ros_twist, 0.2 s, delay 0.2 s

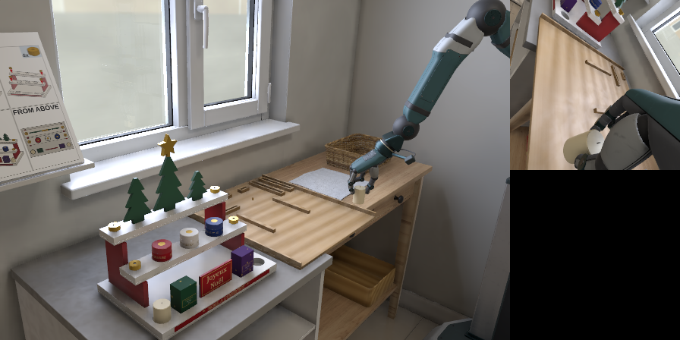R 404 -428 902, -11 -11 -99, 77 -64 -1, 18, tips 15 24 124, 15 69 125, 7 44 64. Base. Camera 1571 225 1439, -68 -65 -35, -70 72 3

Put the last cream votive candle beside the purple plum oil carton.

twist: {linear: {x: -0.001, y: 0.011, z: 0.020}, angular: {x: 0.01, y: 0.03, z: 0.03}}
gripper: {position: 0.003}
thumb: {thumb_x: 0.000, thumb_y: 0.000, thumb_z: 0.000}
index: {index_x: 0.000, index_y: 0.000, index_z: 0.000}
middle: {middle_x: 0.000, middle_y: 0.000, middle_z: 0.000}
cmd_vel: {linear: {x: 0.000, y: 0.000}, angular: {z: 0.00}}
